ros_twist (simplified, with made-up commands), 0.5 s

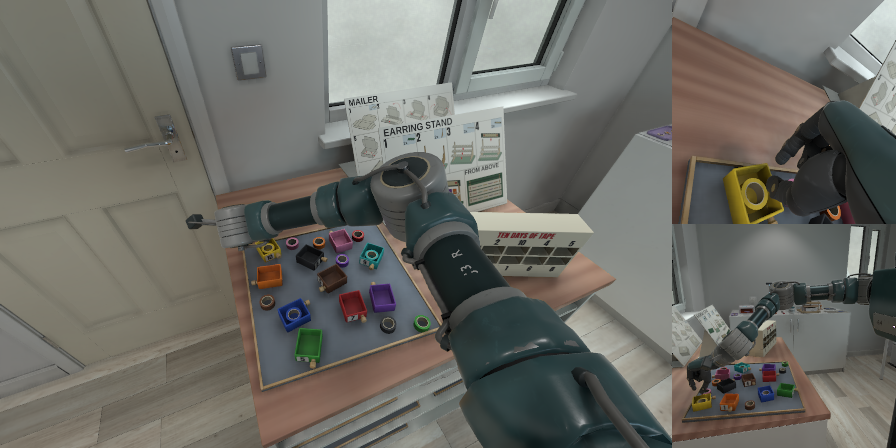R 708 -79 892, 21 -12 -97, 85 -47 24, 5, tips 14 33 124, 16 61 125, 7 44 72, -10 41 65, -22 40 58. Base. Head -23 42. Camera 132 -34 1427, 68 -28 -68, -39 -92 0

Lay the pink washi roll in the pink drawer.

twist: {linear: {x: 0.005, y: -0.082, z: 0.002}, angular: {x: 0.15, y: 0.24, z: -0.19}}
gripper: {position: 0.005}
thumb: {thumb_x: 0.000, thumb_y: 0.000, thumb_z: 0.000}
index: {index_x: 0.000, index_y: 0.000, index_z: 0.000}
middle: {middle_x: -0.001, middle_y: 0.000, middle_z: 0.002}
ring: {ring_x: 0.000, ring_y: 0.000, ring_z: 0.000}
little: {little_x: 0.002, little_y: -0.002, little_z: 0.002}
cmd_vel: {linear: {x: 0.000, y: 0.000}, angular: {z: 0.000}}
head: {pan: 0.00, tilt: 0.00}
